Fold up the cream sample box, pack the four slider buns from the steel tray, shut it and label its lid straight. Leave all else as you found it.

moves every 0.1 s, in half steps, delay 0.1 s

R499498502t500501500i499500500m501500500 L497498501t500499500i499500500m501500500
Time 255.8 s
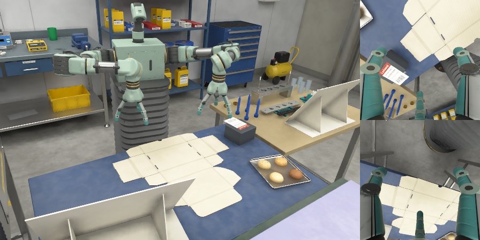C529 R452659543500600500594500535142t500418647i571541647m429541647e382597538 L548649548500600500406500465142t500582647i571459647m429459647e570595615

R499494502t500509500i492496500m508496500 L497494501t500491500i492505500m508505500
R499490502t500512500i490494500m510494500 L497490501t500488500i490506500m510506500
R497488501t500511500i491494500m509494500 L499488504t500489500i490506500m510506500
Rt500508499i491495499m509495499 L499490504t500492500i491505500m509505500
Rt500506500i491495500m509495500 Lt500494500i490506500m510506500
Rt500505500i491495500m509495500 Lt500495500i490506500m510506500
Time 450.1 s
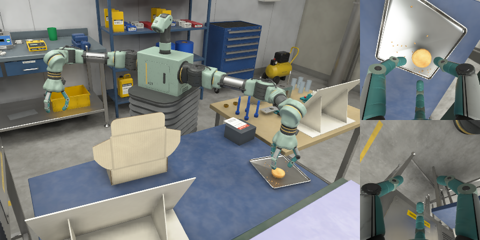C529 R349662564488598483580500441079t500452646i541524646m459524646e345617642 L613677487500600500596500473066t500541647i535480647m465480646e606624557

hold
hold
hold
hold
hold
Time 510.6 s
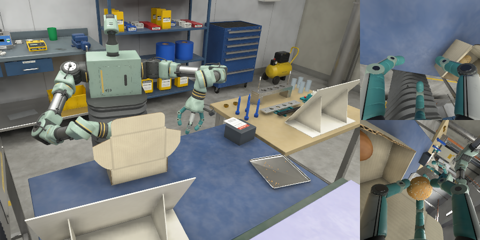C529 R466658502586534539530406516050t500468647i529516646m471516646e360664512 L517662528477597492492490401073t500545647i539478647m462478646e554620598

R511496504461500572500
R514498502460500575500
R515502500460502575500
R515506500462502570500
R515508498464502562500
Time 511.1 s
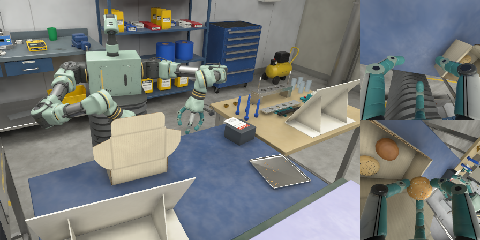C529 R469660501554581522572442539050t500468647i529516646m471516646e374632505 L517662528477597492492490401073t500545647i539478647m462478646e554619598

R516512497469500553500
R516516495473500546500
R519524491476500543500
R523536488477500541500
R521550488480500536500
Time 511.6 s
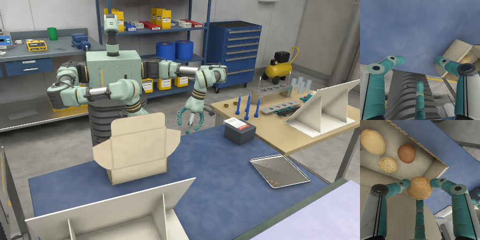C529 R471663500525597505585476546050t500468647i529516646m471516646e388618508 L517662528477597492492490401073t500545647i539478647m462478646e554619598

R516564490483500526500
R508576494489500515500
R503582497
R498582499
R497574501
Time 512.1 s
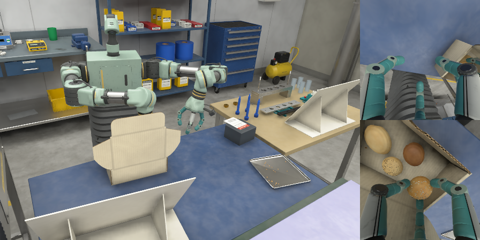C529 R474678497507600495588496548050t500468647i529516646m471516646e400621512 L517662528477597492492490401073t500545647i539478647m462478646e554619598

R497564503
R497552503500500500500
R497536503
hold
hold
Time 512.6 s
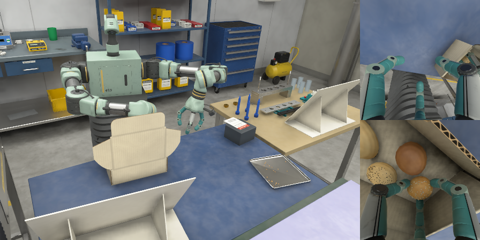C529 R474690497507600495588497548050t500468647i529516646m471516646e400628512 L517662528477597492492490401073t500545647i539478647m462478646e554619598

hold
Rm501500500
hold
hold
hold
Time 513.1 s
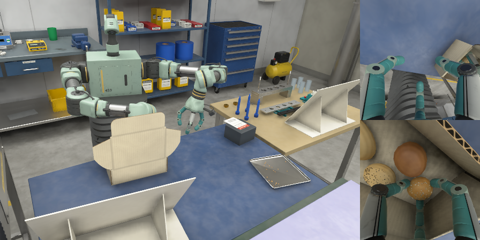C529 R474691497507600495588497548049t500468647i529516646m472516646e400628512 L517662528477597492492490401073t500545647i539478647m462478646e554619598

hold
hold
hold
R497496501t500492500i506504500m493504500 Lt500507500i506496500m493496500
Rt500491500i507504500 Lt500515500i513492500m487492500
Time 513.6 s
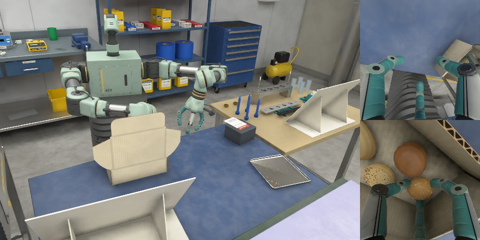C529 R474691497507600495588497548049t500468647i529516646m472516646e400628512 L517662528477597492492490401074t500545647i539478647m461478646e554619598

Lt500514500
Rt500497500m497502500
hold
hold
Lm499500500
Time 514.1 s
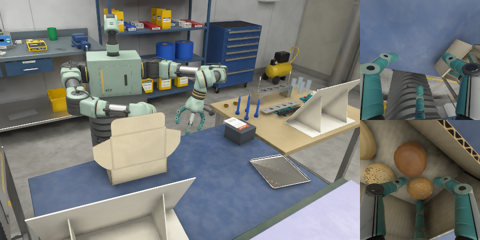C529 R474691497507600495588497548066t500459647i535520646m465520646e401628512 L517662528477597492492490401103t500560647i552470647m449470647e554619598

hold
R497496501
hold
R497488501
R497474501
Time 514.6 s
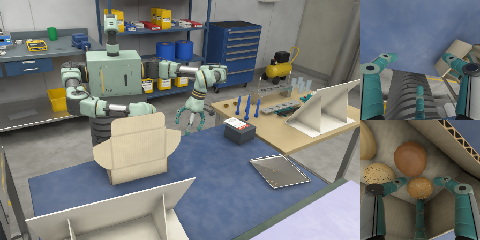C529 R474691497507600495588497548066t500459647i535520646m465520646e401628512 L517662528477597492492490401103t500560647i552470647m448470647e554619598

R497450503
R497424503
R497404503
R497388501
R479396493496492499500 L489500496
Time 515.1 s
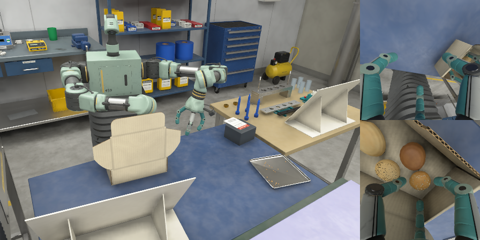C529 R474679497507600495588497548066t500459647i535520646m465520646e400619512 L517662528477597492492490401103t500560647i552470647m448470647e554619598

R442424478491474495500 L470502482
R403454461485456493500 L451506470
R378472449482444490500 L437508461
R369478444480438490500 L433510458
R366480446480436490500e343508478 L433510458
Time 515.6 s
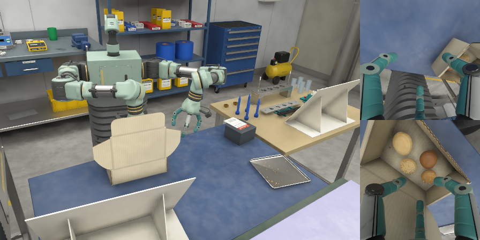C529 R463666492511599490577498564066t500459647i535520646m465520646e386612508 L511663524477597492492490401104t500560647i552470647m448470647e552620593

R367480448478436491500 L437510461
R368482446478438491500 L437510461
R368482446478438491500 L435510461
R367482444480438490500 L435508459
R385484454482446490500 L444508466
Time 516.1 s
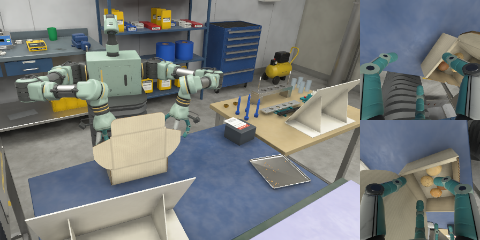C529 R435663479526595483539506592066t500459647i535520646m465520646e348614507 L497666515477597492492490401104t500560647i552470647m448470647e544622579

R423488470487464494500 L463504478
hold
hold
R499496502
hold
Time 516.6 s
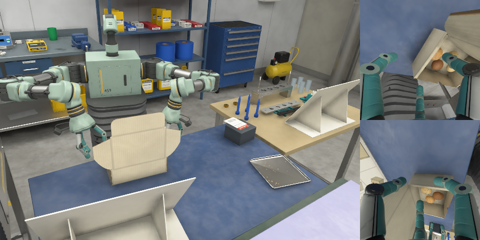C529 R423661474533593482520512597066t500459647i536520646m465520646e338615509 L491667511477597492492490401104t500560647i552470647m448470647e542622575

hold
R497498501
hold
hold
hold
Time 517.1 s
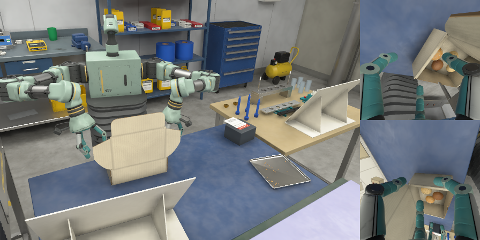C529 R423661474533593482520512597066t500459647i536520646m465520646e338615509 L491667511477597492492490401104t500560647i552470647m448470647e542622575

hold
hold
hold
hold
hold
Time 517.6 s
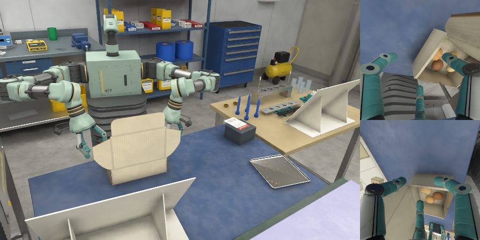C529 R423661474533593482520512597066t500459647i536520646m465520646e338615509 L491667511477597492492490401104t500560647i552470647m448470647e542622575

hold
hold
hold
hold
hold
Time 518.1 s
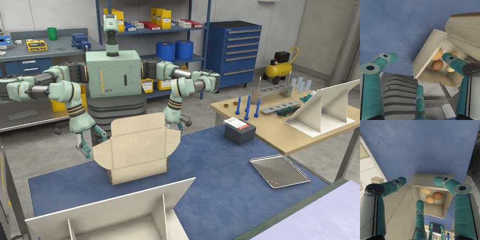C529 R423661474533593482520512597066t500459647i536520646m465520646e338615509 L491667511477597492492490401104t500560647i552470647m448470647e542622575

hold
hold
hold
hold
hold
